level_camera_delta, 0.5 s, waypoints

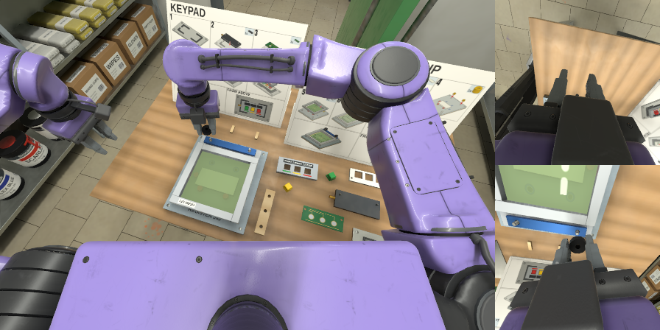R -118 460 340, 0 100 0, -100 0 -5, 29. L -375 436 277, 0 100 0, 30 0 95, 36. Base. Head 0 64. Camera 1448, 0 90 44, 100 0 0

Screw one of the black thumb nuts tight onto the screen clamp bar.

R501521502500500500472 L500500500 B500500500 E500500
